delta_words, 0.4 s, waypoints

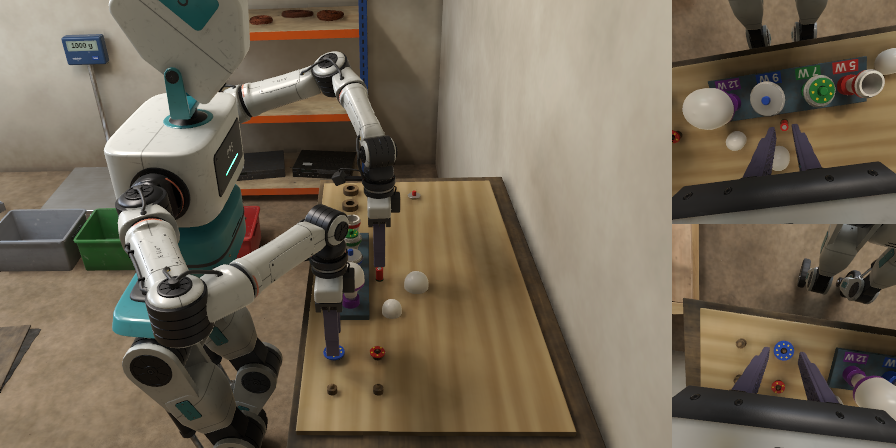R -39 837 919, 0 100 0, 4 0 100, 53. L 63 821 1165, 0 100 0, 4 0 100, 30. Base. Camera 900, -2 53 85, 100 4 0

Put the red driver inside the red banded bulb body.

R left 1 down 28 L down 28 ccw 1 B500500500
